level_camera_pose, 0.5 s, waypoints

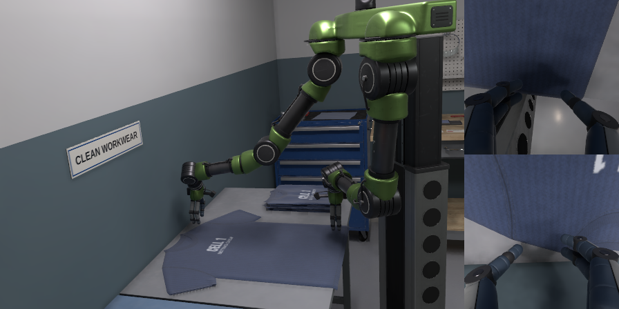R -214 747 1891, -5 100 2, -27 0 -96, 60, tips 0 -39 146, 12 38 147, -12 38 147. L 349 747 1705, 0 100 0, 27 0 96, 60, tips 0 39 146, 12 -38 147, -12 -38 147. Base. Camera 805, -2 25 97, 100 9 0
R447687723495600502473500404060t500500500i500500500m500500500 L587687676500600500527500596060t500500500i500500500m500500500 B500500500

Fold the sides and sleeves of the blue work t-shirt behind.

R446697723497600501472500404060t500499499 L587697676500600500528500596060
